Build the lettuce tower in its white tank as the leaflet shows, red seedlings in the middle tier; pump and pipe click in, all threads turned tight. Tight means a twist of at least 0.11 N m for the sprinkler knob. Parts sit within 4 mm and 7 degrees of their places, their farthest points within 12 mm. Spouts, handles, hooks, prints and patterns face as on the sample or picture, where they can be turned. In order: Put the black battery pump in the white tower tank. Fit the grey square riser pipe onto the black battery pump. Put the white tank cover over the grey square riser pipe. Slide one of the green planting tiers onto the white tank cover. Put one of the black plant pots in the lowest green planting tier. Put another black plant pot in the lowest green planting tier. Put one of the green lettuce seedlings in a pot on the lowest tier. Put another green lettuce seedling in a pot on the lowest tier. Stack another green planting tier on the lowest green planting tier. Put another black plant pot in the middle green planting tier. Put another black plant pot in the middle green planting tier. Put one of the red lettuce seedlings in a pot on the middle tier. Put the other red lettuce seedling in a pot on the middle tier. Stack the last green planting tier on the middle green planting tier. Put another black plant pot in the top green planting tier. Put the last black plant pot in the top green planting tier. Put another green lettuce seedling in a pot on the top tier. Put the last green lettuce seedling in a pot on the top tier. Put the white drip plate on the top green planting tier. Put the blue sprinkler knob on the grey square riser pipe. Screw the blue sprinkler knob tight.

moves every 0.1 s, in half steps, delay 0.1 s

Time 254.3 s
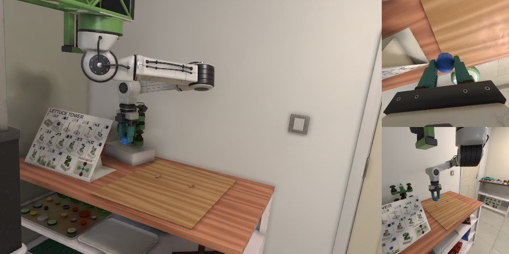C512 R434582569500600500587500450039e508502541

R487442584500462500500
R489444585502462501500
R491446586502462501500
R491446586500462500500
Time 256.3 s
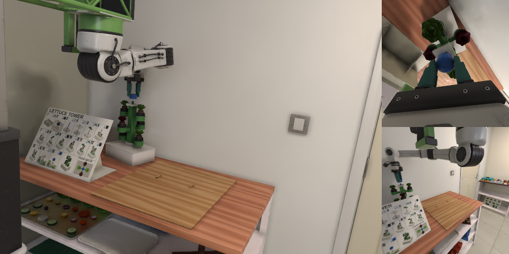C512 R423547654500600500582500558039e466491584

hold
hold
R501506498
R501514498
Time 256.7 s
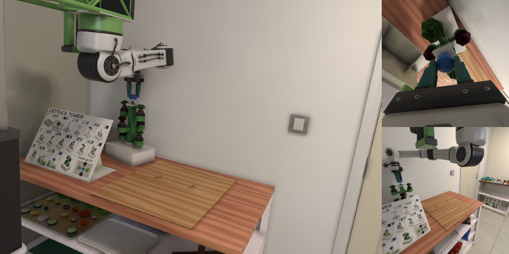C512 R423548654500600500582500558039e466491584

R501520498
R501520498
R500518500
R500512500
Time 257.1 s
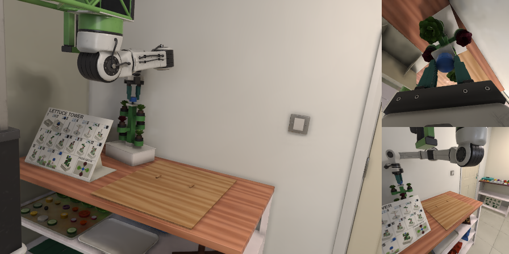C512 R423551654500600500582500558039e467493584

hold
hold
R500502500500542500500
R500502500500586500500
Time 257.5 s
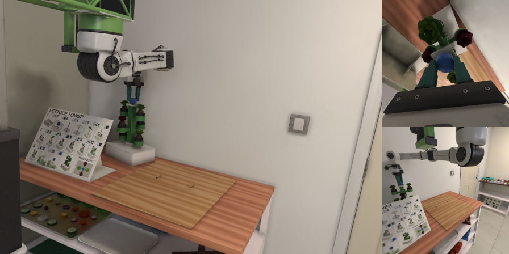C512 R423553654500600500582500558039e467493584

R500502500500604500500
R500502500500604500500
R502502501500604500500
R502502501500606500500
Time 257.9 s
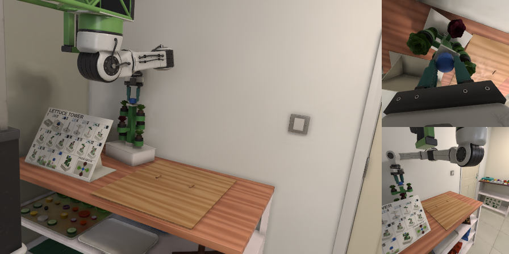C512 R423553654500600500600500494039e467493584

R502502501500606500500
R502502501500606500500
R502502501500606500500
R502502501500606500500
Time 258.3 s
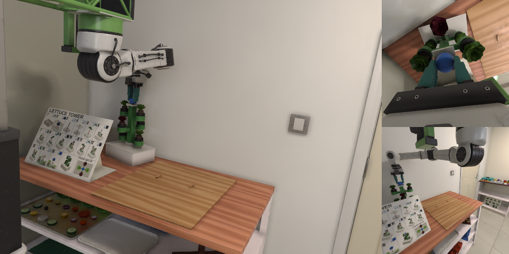C512 R423553654500600500560500420039e466491584

R503502500500606500500
R503502500500606500500e503504500
R503502500500606500500
R503502500498604499500
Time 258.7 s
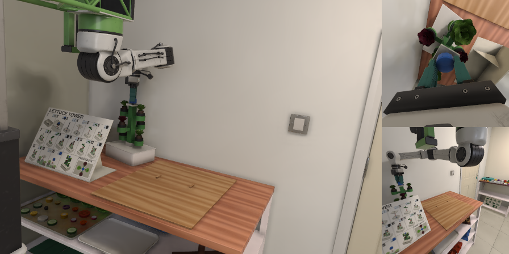C512 R423553654499600500488500401039e467491584

R503502500498604499500
R503502500498598499510
R503502500500564500507
R501502498500526500500
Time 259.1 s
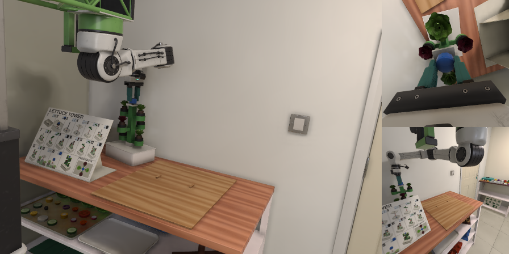C512 R423553654499600500431500428039e466490584

hold
hold
hold
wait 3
R500500500500454500500
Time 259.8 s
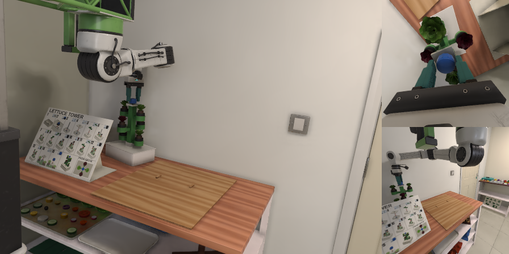C512 R423553654499600500423500436046e466490583

R500500500500408500500
R501500498500390500500
R501498498500388500500
R501498498500388500500
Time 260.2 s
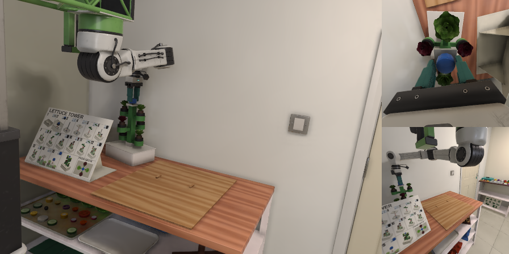C512 R423553654499600500466500406046e466491584

R500500500500388500500
R500500500502388501500
R500500500502388501500
R500500500500388500500
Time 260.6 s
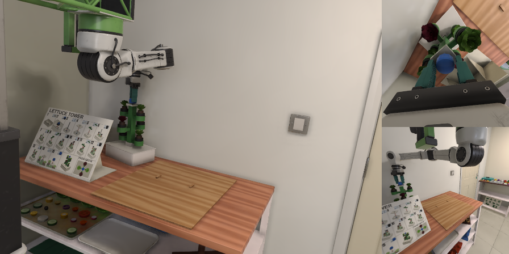C512 R423553654499600500555500416046e467492584

R498500499500388500500
R498498499500388500500
R501498498502388501500
R500498500502388501500
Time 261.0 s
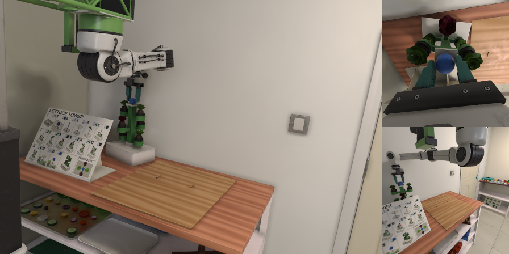C512 R423553654500600499599500483046e467493584

R502500501500388500500
R500500500500388500500
R498500499500388500500
R501498498500388500500
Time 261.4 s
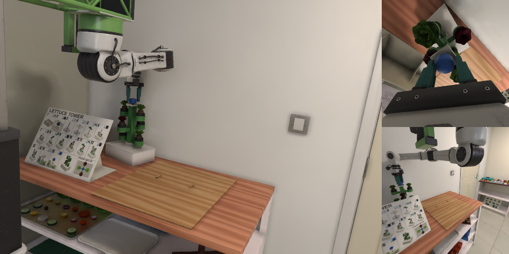C512 R423553654500600499579500561046e466494584

R500498500500388500500
R500500500500390500500
R500500500500390500500
R500500500499388502500
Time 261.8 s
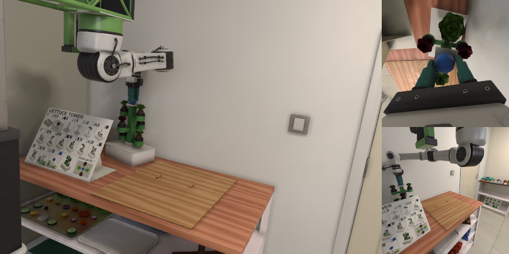C512 R423553654500600500520500598046e466494584

R501500498499388502500
R498500499500388500500
R498498499502388501500
R500498500502388501500
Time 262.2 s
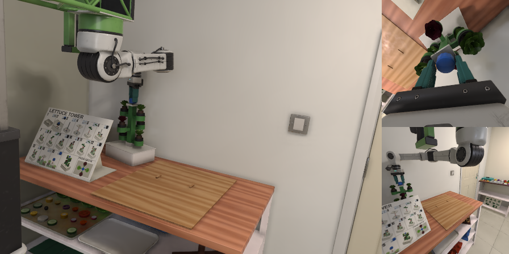C512 R423554654500600500433501575046e467495584

R503498500500396500500
R498498499500434500500
R498500499500474500500
R500500500
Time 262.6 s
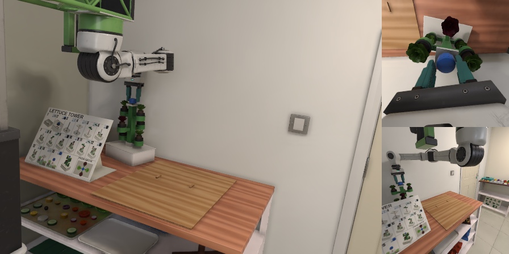C512 R423553654500600500403500525046e467496584

R500500500500500500489
hold
hold
hold
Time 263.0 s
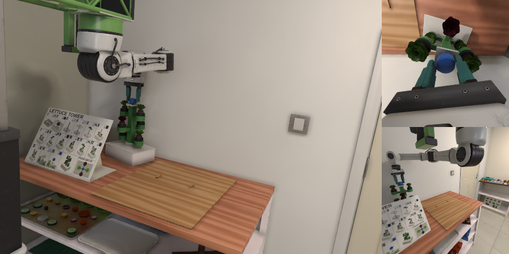C512 R423553654500600500403500523040e467496584

hold
hold
R501498498500500500495
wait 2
R500498500498546499500
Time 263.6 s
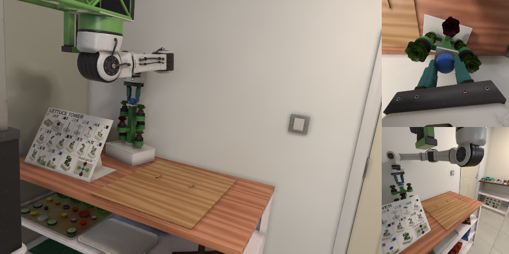C512 R423553654500600500403500523039e467496584

R500498500498592499500
R501498498500610500500
R501498498500612500500
R500498500498612499500
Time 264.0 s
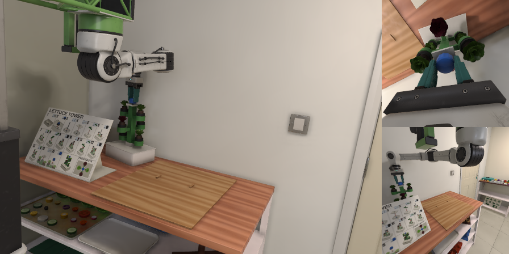C512 R423554654500600500443500582039e467495584

R500498500498612499500
R501498498500612500500
R501498498500612500500
R500498500500612500500
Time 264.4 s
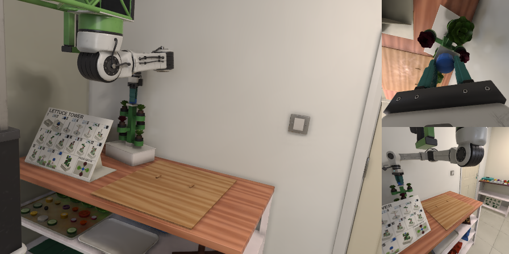C512 R423554654500600500522500598039e467494584

R500498500498612499500
R500498500500612500500e499502502
R500498500500612500500
R501498498500612500500
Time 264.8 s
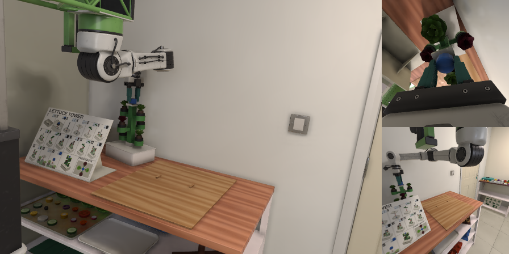C512 R423554654500600500581500559039e467494584

R500498500500612500500
R500498500500612500500
R500498500500612500500
R500498500500612500500
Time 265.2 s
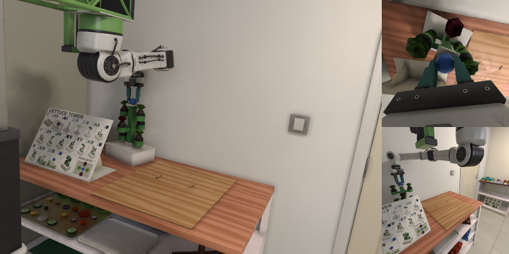C512 R423554654500600500596500471039e467493584

R500498500500612500500
R500498500500612500500
R501498498500612500500
R503498500500612500500
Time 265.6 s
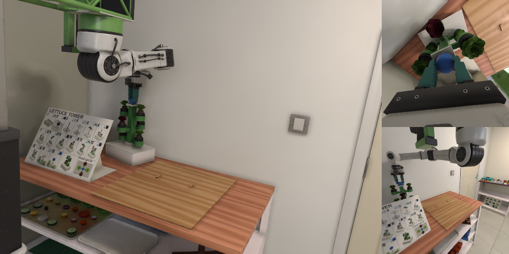C512 R423554654500600500553500415039e467492584

R502498501500612500500
R500498500500612500500
R501498498500612500500
R501498498500612500500
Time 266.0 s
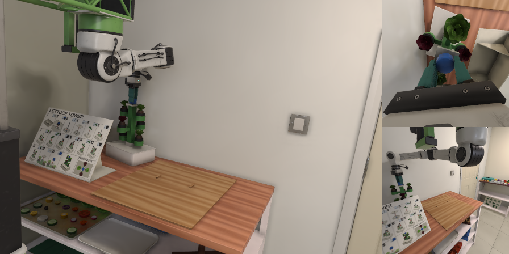C512 R423554654500600500474500403039e466491584

R502498501500606500510
R500498500500568500507
R501498498
hold
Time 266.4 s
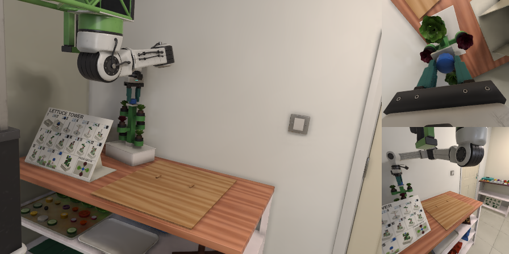C512 R423554654500600500423500436045e466490584

hold
hold
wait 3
R500500500500454500500
R500500500500410500500
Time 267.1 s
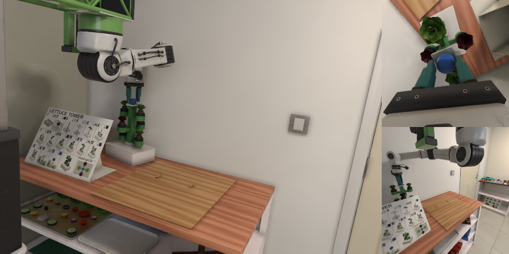C512 R423554654500600500426500433046e466490583

R500500500500390500500
R500498500500388500500
R500498500500388500500
R500498500500388500500
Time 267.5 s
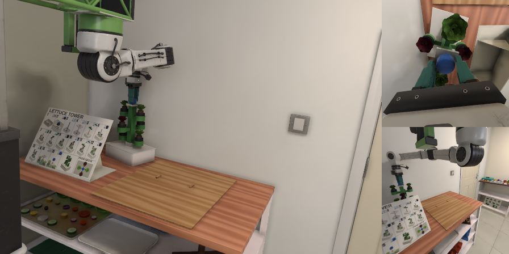C512 R423554654500600500496500400046e466491584

R498500499502388501500
R498500499502388501500
R500500500500388500500
R500498500500388500500
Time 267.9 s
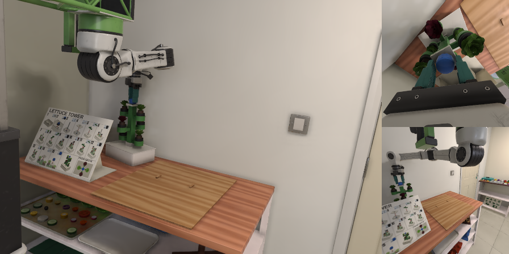C512 R423554654499600500563500423046e467492584

R500498500500388500500
R501498498502388501500
R500500500502388501500
R501500498500388500500
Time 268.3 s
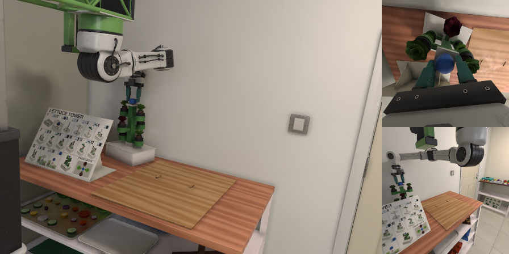C512 R423554654499600500600501504046e467493584

R498498499500388500500
R500498500500388500500
R500500500502388501500
R500500500502388501500
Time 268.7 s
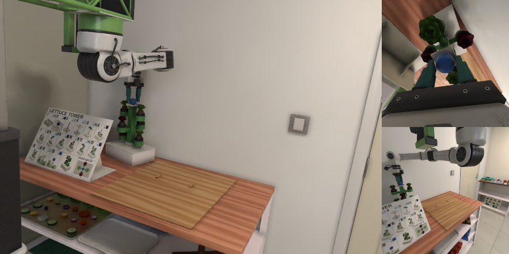C512 R423554654500600499565501576046e467494584

R500500500500388500500
R500498500500388500500
R498500499500388500500
R501500498500388500500
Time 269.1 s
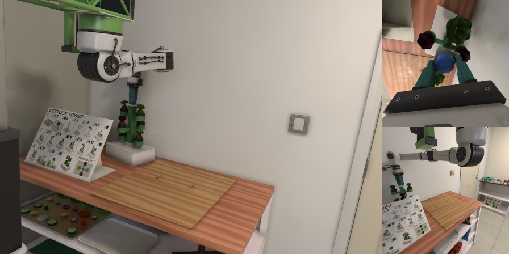C512 R423554654500600500488500599046e467495584

R501500498500388500500
R500498500500388500500
R500498500500388500500
R498498499500396500500
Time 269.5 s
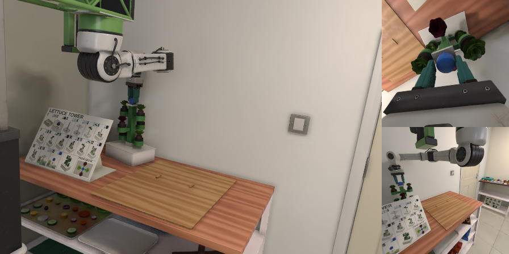C512 R423554654500600500419500559046e467495584

R500498500500434500500
hold
R500500500500496500500
R500500497500500500489
